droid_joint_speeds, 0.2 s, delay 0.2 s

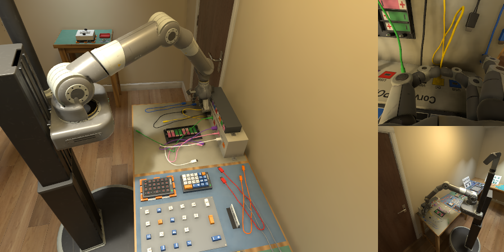R joints -15 67 9 71 -31 48 -63, 698 215 865, 6 -6 -100, 12 99 -5, 0, tips 0 -12 160, 30 100 174, 0 7 162, -30 99 174. Torso joints 900. Base. Camera 149 -727 1716, 33 66 -68, 92 -39 7

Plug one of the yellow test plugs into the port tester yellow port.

[-0.09, -0.20, -0.10, 0.15, 0.18, 0.06, -0.09, 0.92, 0.000, -0.004, -0.006, 0.000, 0.023, -0.022, 0.000, 0.008, -0.002, 0.000, 0.040, -0.034, -0.004, 0.001, 0.000, 0.00]
